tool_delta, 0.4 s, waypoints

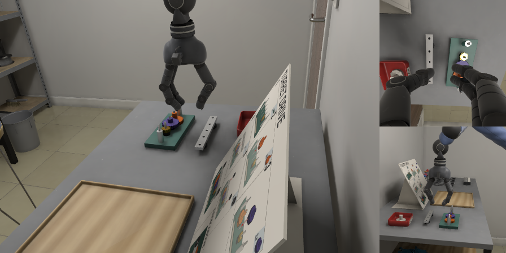R -31 355 790, 0 100 0, -95 0 30, 38, tips 0 -31 176, 15 30 178, -15 29 178. Base. Camera 1282, -4 48 88, 100 8 0

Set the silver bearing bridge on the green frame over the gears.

R504454531501501499498t500500500i500499500m500499500
